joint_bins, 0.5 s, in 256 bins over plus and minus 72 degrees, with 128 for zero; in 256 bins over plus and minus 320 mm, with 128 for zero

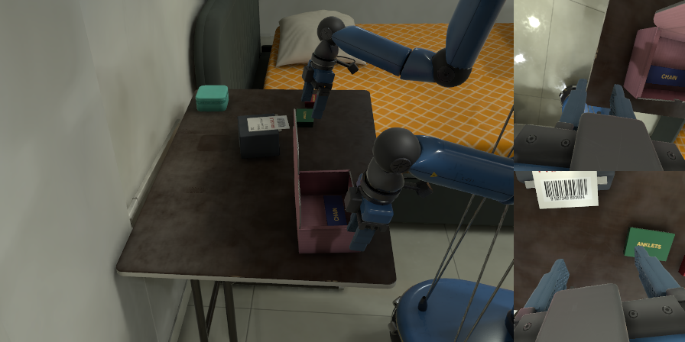R joints 38 6 99 7 -94 -41, 436 -462 101, 22 -2 -98, 7 -100 3, 92. L joints -5 4 107 11 -100 -1, 490 140 136, 17 -20 -96, -17 -97 17, 34. Torso joints 716. Camera 763 883 828, -10 -82 -57, -99 15 -4

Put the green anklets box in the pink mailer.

143 139 111 131 137 140 255 128 128 128 128 128 128 93 128
